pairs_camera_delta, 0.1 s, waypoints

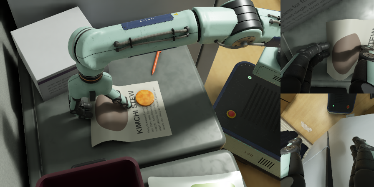R 419 -766 1272, -5 53 85, -50 72 -48, 152, tips 0 -92 177, 15 90 178, -15 90 178. L -147 47 1004, -13 54 83, 97 -10 22, 92, tips 0 112 165, 15 -2 172, -15 -2 172. Camera 1810, 5 -53 -85

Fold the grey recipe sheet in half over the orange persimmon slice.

R: position x=+0 y=+0 z=+0 | L: position x=-1 y=+1 z=+1 rotation rx=-0.2 ry=-0.6 rz=+0.4 grip=-15 thumb thumb_x=+0 thumb_y=-4 thumb_z=+3 index index_x=+0 index_y=+1 index_z=+0 middle middle_x=+0 middle_y=+1 middle_z=+0
